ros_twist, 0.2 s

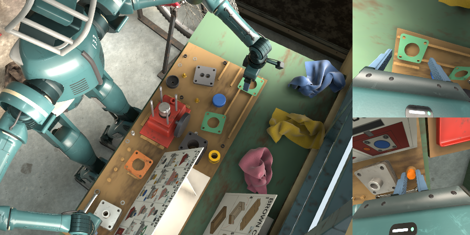R 347 -422 46, 0 0 -100, -1 -100 0, 24. L 566 383 72, 0 0 -100, 1 -100 0, 96. Base. Camera 750 -527 1696, -20 35 -91, 87 48 -1

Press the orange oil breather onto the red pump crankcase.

right_twist: {linear: {x: 0.000, y: 0.000, z: 0.000}, angular: {x: 0.00, y: 0.00, z: 0.00}}
right_gripper: {position: 0.000}
left_twist: {linear: {x: 0.000, y: 0.000, z: 0.000}, angular: {x: 0.00, y: 0.00, z: 0.00}}
left_gripper: {position: 0.096}
cmd_vel: {linear: {x: 0.000, y: 0.000}, angular: {z: 0.00}}
